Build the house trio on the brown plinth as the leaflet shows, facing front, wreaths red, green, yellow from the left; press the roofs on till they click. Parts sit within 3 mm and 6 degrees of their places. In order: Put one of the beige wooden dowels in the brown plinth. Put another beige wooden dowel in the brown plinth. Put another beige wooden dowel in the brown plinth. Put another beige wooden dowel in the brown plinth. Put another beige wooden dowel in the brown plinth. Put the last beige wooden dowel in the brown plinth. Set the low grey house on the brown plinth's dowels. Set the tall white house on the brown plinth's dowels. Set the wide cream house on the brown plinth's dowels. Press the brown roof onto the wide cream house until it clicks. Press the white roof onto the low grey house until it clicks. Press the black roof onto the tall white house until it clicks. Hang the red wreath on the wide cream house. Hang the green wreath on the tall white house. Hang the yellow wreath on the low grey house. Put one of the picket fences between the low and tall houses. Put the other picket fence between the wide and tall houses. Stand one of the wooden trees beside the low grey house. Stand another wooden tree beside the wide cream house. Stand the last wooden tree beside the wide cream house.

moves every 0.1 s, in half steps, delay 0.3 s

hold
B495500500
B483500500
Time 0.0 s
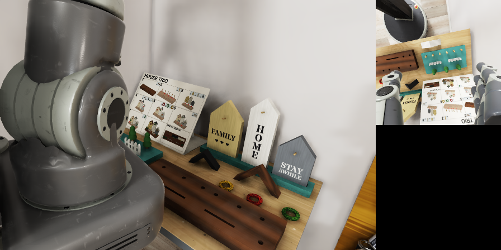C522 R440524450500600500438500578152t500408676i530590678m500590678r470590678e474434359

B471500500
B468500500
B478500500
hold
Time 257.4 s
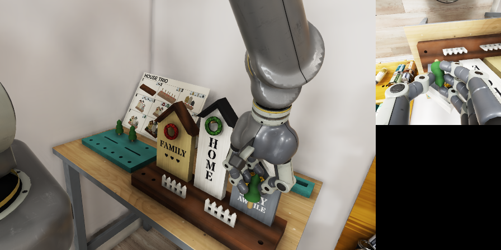C522 R552573355513594532427487567016t500482675i530511676m500521678r470511676e483437299

R508554498501494497500
R501536502
R498522501499498498500
hold
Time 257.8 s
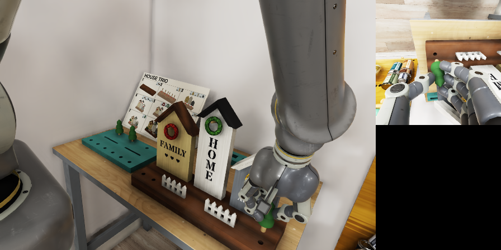C522 R558587353512593535422487561016t500481675i530511676m500521678r470511676e498447293

R498502501500500500500
hold
hold
R499502498501500497500
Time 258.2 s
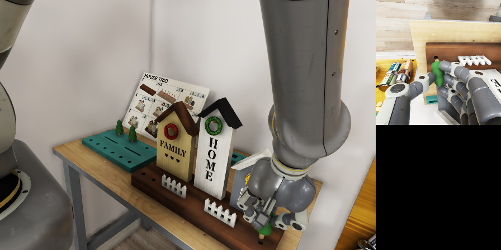C522 R558590353512593535421487560016t500481675i530511676m500520678r470511676e500449293

R497506499500500496500
R499510498500500496500
R500512500500500496500
R499514498
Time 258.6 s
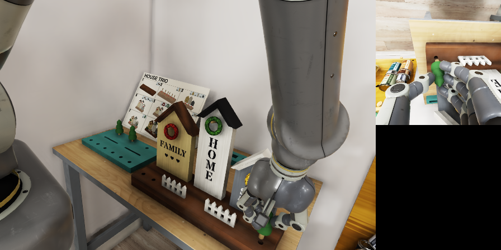C522 R557591353513593535421488560016t500481675i530511676m500520678r470511676e500449293

R498512501
R498510501
R500508500
hold
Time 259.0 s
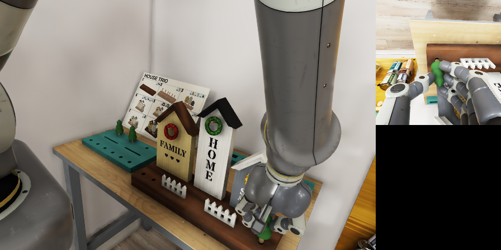C522 R557594353515592535421490560016t500481675i530511676m500520678r470511676e501450293

hold
hold
R500506500
R500514500
R500516500
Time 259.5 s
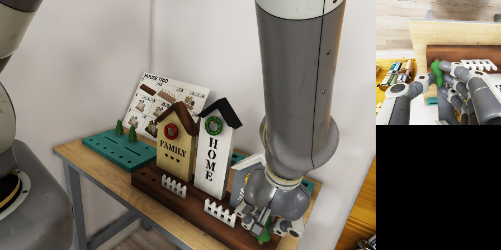C522 R557595353515592535421490560016t500481675i530511676m500520678r470511676e502451293

R500514500t500505499i500499500m500493498
R500508500t500502499m500497499
Rt500499500i500501500m500501500r500501500
Rt500498500i500503500m500502500r500503500
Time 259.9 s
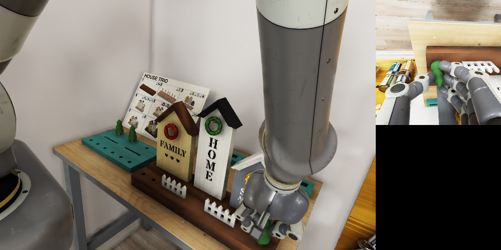C522 R557598353515592535421490560016t500481675i530511676m500520678r470511676e504453293

Rt500496500i500505500m500503500r500504500
Rt500495500i500505500m500504500r500505500
Rt500493500i500511501m500506500r500511501
Rt500494500i500511502m500503500r500511502
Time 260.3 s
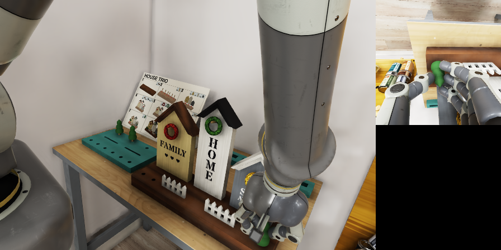C522 R557598353515592535421490560020t500479676i530512676m500523678r470513676e505453293

hold
Ri500505501
Rr500502500
hold
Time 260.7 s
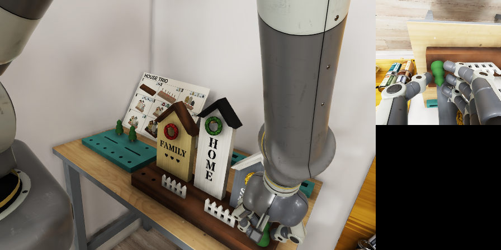C522 R557598353515592535421490560031t500473676i530523677m500527678r470523677e505453293

Ri500501500r500501500
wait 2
R497490499
R497478499
R498462497
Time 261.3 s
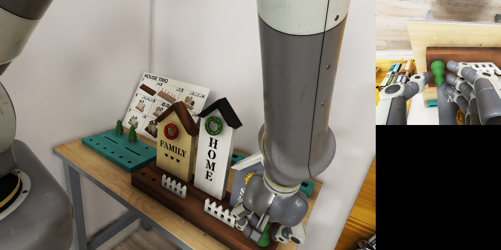C522 R557598353515592535421490560032t500472676i530526678m500527678r470526678e505453293

R497450495
R494442497500502500500
R488440500498506501500
R476442506497508502500e439458529
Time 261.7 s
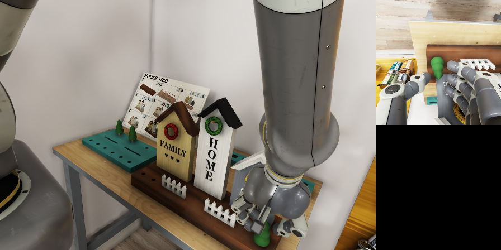C522 R557589352515592535421490561032t500472676i530526678m500527678r470526678e499448292

R460446515497510504500e432456538
R439458527496512505500e431460545
R424474536494514506500
R413492546494514506500
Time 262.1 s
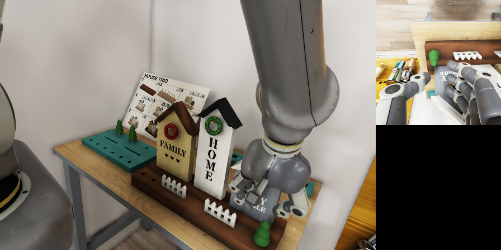C522 R552578354516593533425490565032t500472676i530526678m500527678r470526678e485439297

R407506551493512508500
R407514554493510508500
R409518555495510507500
R411520558497510506500
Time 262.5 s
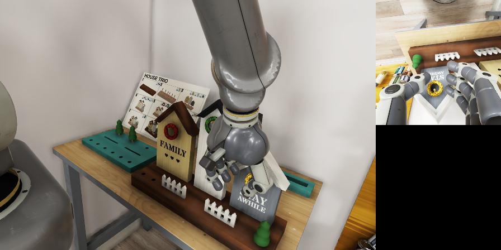C522 R533575363515595526433491573032t500472676i530526678m500527678r470526678e472433308

R412520560498510508500e492502532
R414520564498510508500e502504529
R417520564499510507500t500499500i500501500r500502500e507506533
R417518569499510507500e510508538
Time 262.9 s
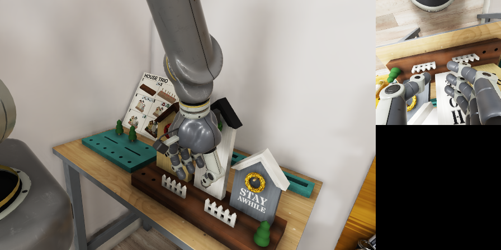C522 R513579375513597522439490579032t500472676i530526678m500527678r470526678e467432317

R421516571500510504500r500501500e509510541
R426512573500510504500e508512544
R430510571503510505500e505512545
R435508573504510503500e496512550
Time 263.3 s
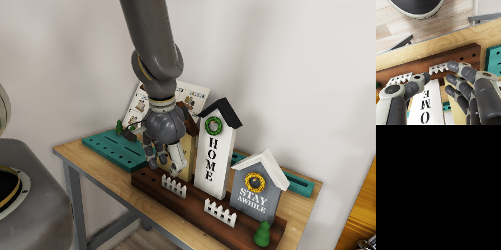C522 R495583390510597520445489583033t500471676i530527678m500527678r470528678e468433325

R440504577504510503500e489512554
R440502581503512501500e482514558
R441498588503514501500e477516558
R444496593503514498500e474520560
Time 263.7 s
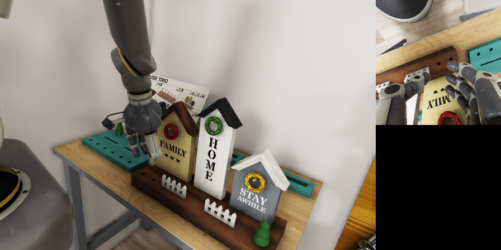C522 R480585406510597521452486587033t500471676i530527678m500527678r470528678e467436337

R450496596505516497500
R456496598504516495500
R460494600503516494500
R461494602503518494500
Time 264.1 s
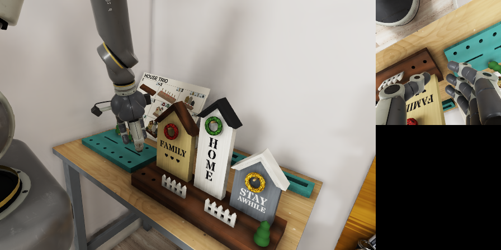C522 R468585427513597521462485591033t500471676i530527678m500527678r470528678e462440350

R464496605503520494500
R471500605502522492500
R473502604501524490500
R475508603501526490500
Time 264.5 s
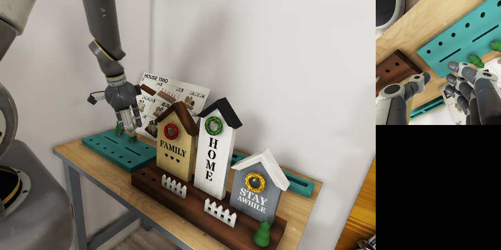C522 R460584449520596520475485596033t500471676i530527678m500527678r470528678e456448365

R478512601501528490500
R484518587500526491500
R489520563501522493500
R495518537503516496500
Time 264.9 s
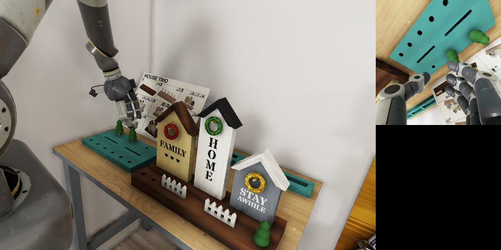C522 R454585472530594514494487599033t500471676i530527678m500527678r470528678e447463382

R499512514502512499500
R502508503502506499500
hold
R500500500
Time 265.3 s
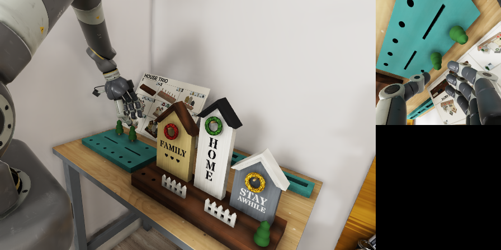C522 R452589481535593509508487599033t500471676i530527678m500527678r470528678e442475390

hold
hold
R500504500
R500508500
R502520499
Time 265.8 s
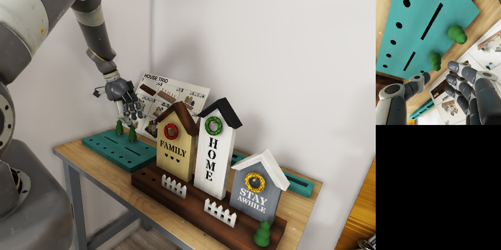C522 R452590481535593510508487599033t500471676i530527678m500527678r470528678e442475391

R502532499
R502538499
R502534499
R500526500
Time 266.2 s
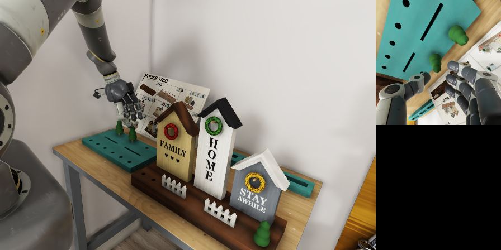C522 R453593481535593509508487599033t500471676i530527678m500527678r470528678e442477392

R500518500
R500510500
R502504499
hold
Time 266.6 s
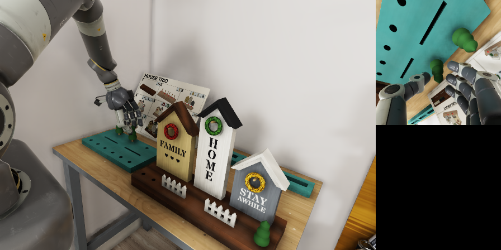C522 R453600481535593509508487599033t500471676i530527678m500527678r470528678e441481394

Rt500501500i500499500m500498500
Rt500505500i500495500m500494500r500495500
hold
Rt500505500i500495500m500494500
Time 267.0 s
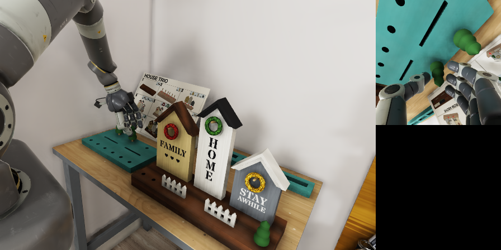C522 R453601481535593510508487599033t500471676i530527678m500527678r470528678e441481394

Rt500505500i500495500m500494500r500495500
Rt500505500i500495500m500494500
Rt500505500i500495500m500494499r500495500
Rt500499500i500495500m500499499r500495500
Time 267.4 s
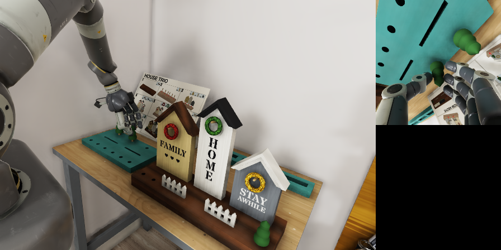C522 R453601481535593510508487599021t500476676i530521678m500520679r470522678e441481394

Ri500495500r500495500
Ri500495500r500495500
R500500500t500502500i500500499m500498500r500501500
Rt500507498i500499499m500497499r500500499
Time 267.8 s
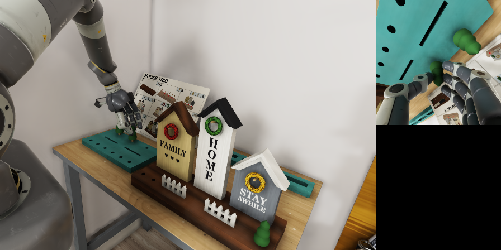C522 R453601481535593510508487599019t500476676i530516678m500519678r470517678e441481394

Rt500510497i500498499m500495499r500498499
Rt500511497i500497499m500493498r500497499
Rt500509497r500497499
Ri500498499m500491497r500498499
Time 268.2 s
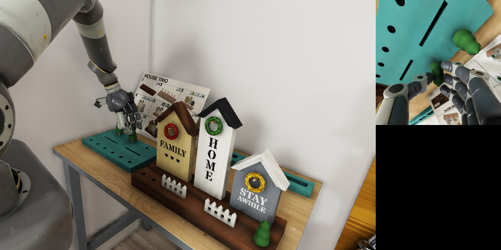C522 R453601481535593510508487599017t500479676i530513677m500519679r470515677e441481394

Rm500490497
hold
Ri500499500r500499500
hold
R500494500
R500484500
R502476499
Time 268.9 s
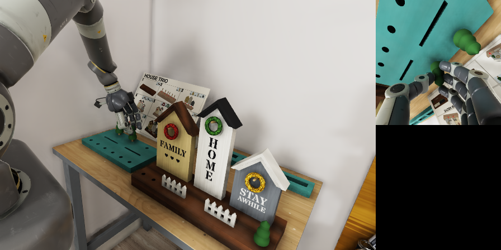C522 R453601481535593510508487599016t500481675i530510676m500520679r470512676e441481394

R501474497
R506476485500498500500
R514480467500494500500
R524484443500494500500m500489496e523448467
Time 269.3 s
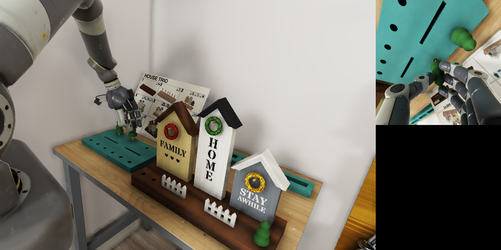C522 R453596481535593510508487599016t500481675i530510676m500520679r470511676e441478392

R526486424500494500500
R524488407499494498500
R518490396499494498500
R513492392497494499500
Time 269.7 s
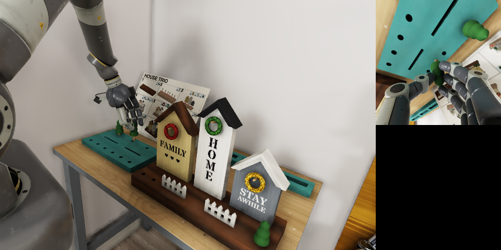C522 R457593470535593512504486599016t500481675i530510676m500520679r470511676e445467385

R511492391497494499500
R513492392499494498500
R515492391499492498500
R526492394498492501500
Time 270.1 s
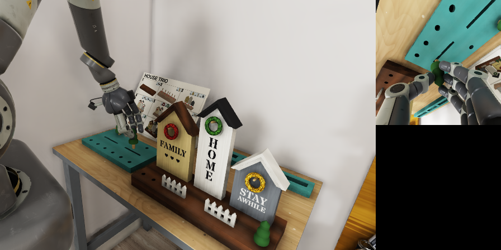C522 R461591446535593513498486599016t500480675i530510676m500520679r470511676e445453372

R541494402498494501500
R559494412498494501500
R572496423498494501500
R573498441498496501500
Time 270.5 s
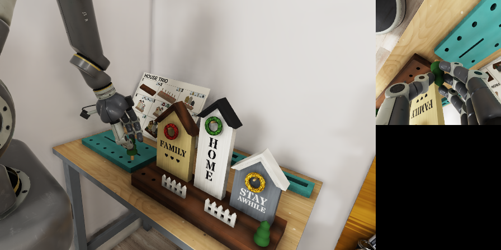C522 R467589423535592516492486599016t500480675i530510676m500520679r470511676e445442358

R566502459498496501500
R549506473
R531508485498498501500
R514508492
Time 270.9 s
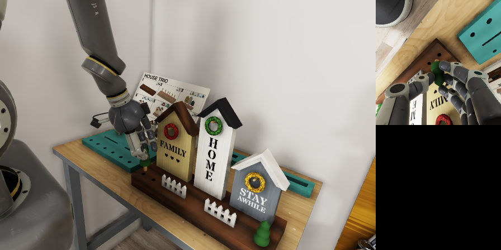C522 R482589410533593517488486598016t500480675i530510676m500520679r470511676e450438351

hold
R500500500
hold
hold
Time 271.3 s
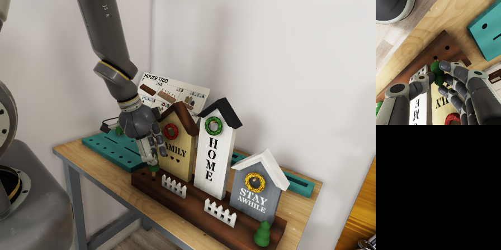C522 R486590408532593517487487598016t500480675i530510676m500520679r470511676e452439351

hold
R498504501501500497500
R498508501500500496500
R499512498498500497500
R499514498
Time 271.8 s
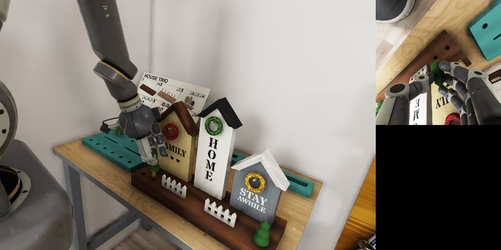C522 R486591408533593517487487598016t500480675i530510676m500520679r470511676e451439352

R499512498499500498500
R500510500
R500510500
R502508499
